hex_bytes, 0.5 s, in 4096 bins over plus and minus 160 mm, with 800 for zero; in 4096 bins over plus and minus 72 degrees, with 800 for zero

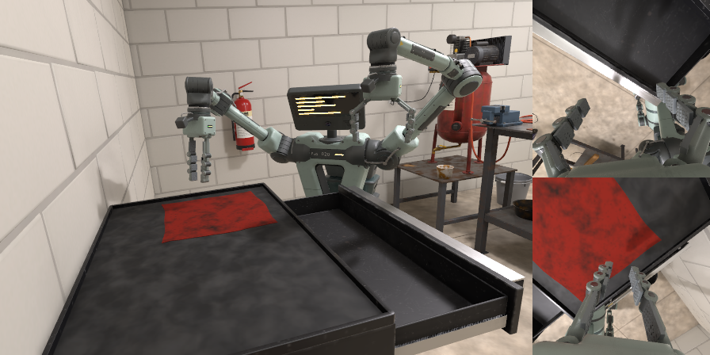R -208 253 947, -10 99 -14, -81 0 58, 34. L 282 181 883, 0 100 0, -87 0 49, 116. Camera 1291, -2 28 96, 100 7 0

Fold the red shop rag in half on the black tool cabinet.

9C5B4B5E880D72D750B507FF7FE800800800800000
